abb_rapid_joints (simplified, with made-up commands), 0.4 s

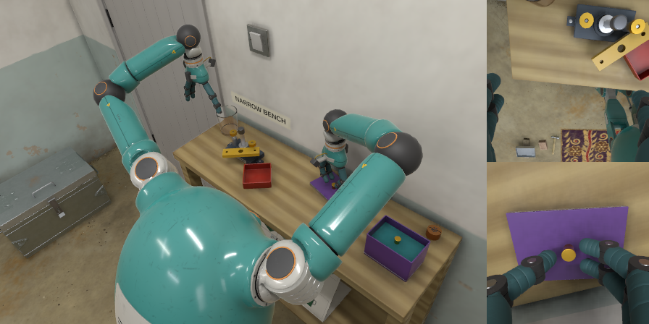R joints 132 43 -109 90 -62 67 171, 507 -47 932, -1 0 -100, 30 95 0, 22, tips 0 -20 145, 12 19 146, -12 20 147. L joints 132 103 -85 103 -66 109 -59, 399 407 1131, 0 1 -100, 0 -100 -1, 126, tips 0 75 145, 12 -74 147, -12 -74 147. Torso joints 430. Base. Camera -232 -498 1812, 48 57 -67, 68 -72 -13
T_ROB_R: MoveAbsJ [131.5,42.5,-109.5,90.2,-62.1,66.7,170.7], v10, fine, tool0;
T_ROB_R: g_MoveTo 22.5;
T_ROB_R: Set_thumb [0.0,-20.1,145.1];
T_ROB_R: Set_index [11.5,19.3,146.4];
T_ROB_R: Set_middle [-11.5,19.8,146.5];
T_ROB_L: MoveAbsJ [132.0,102.9,-84.8,103.0,-66.2,109.1,-58.9], v10, fine, tool0;
T_ROB_L: g_MoveTo 126.1;
T_ROB_L: Set_thumb [0.0,75.1,145.4];
T_ROB_L: Set_index [11.5,-74.1,146.5];
T_ROB_L: Set_middle [-11.5,-74.1,146.5];
Set_torso [430.4];
Set_base [0.0,0.0,0.0];

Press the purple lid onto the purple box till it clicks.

T_ROB_R: MoveAbsJ [130.3,42.0,-110.1,90.6,-63.3,65.1,171.4], v40, fine, tool0;
T_ROB_R: g_MoveTo 22.8;
T_ROB_R: Set_thumb [0.0,-20.1,145.2];
T_ROB_R: Set_index [11.5,19.3,146.3];
T_ROB_R: Set_middle [-11.5,19.9,146.5];
